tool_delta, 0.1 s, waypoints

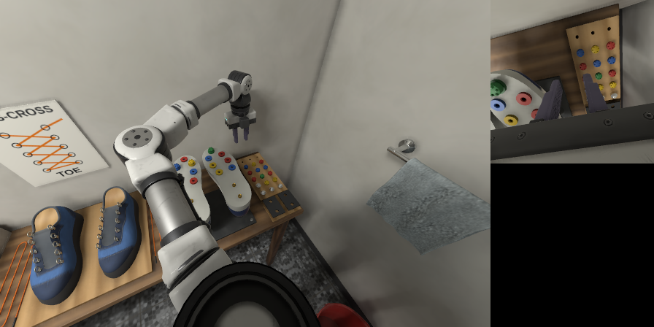R -18 449 581, 0 100 0, 91 0 42, 33. Base. Camera 636, 0 72 70, 100 0 0

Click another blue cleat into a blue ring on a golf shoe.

R498520544499501499500 B500500500
